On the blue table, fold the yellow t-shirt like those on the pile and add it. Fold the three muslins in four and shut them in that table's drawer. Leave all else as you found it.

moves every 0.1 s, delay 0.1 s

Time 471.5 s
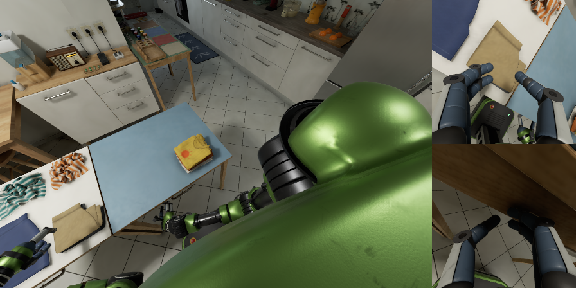C558 R427725285450550570550450571012t500485645i512514647m488514646e542657276 L344664247472585544539468586037t500528645i512474647m488474646e433655211

hold
R500500501
hold
R500499501
hold
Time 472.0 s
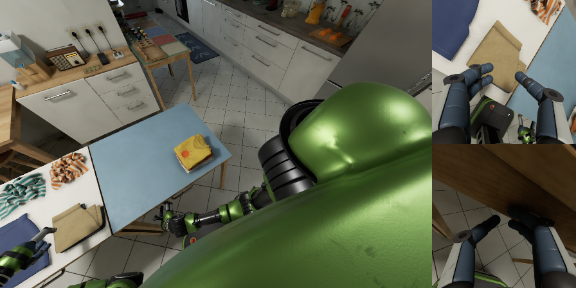C558 R427725286450550570550450571012t500485645i512514647m488514646e542657276 L344664247472585544539468586037t500528645i512474647m488474646e433655211

hold
hold
R500500501
R500500502
hold
Ri500502501
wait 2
R502500497i500504501
R505500493t500499500m500501500
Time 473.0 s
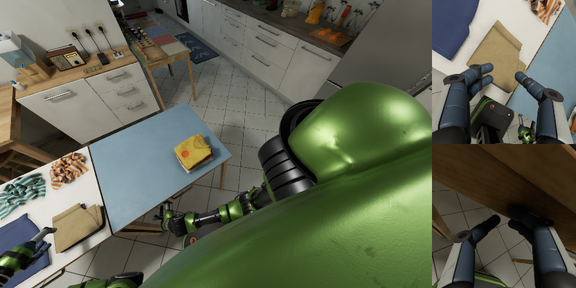C558 R426725286450550570550450571011t500485645i512512646m488514646e542657276 L344664247472585544539468586037t500528645i512474647m488474646e433655211

R509500488i500504501
R512499484i500501500
R514499482i500499500
R515499482t500496500i500503500m500504500
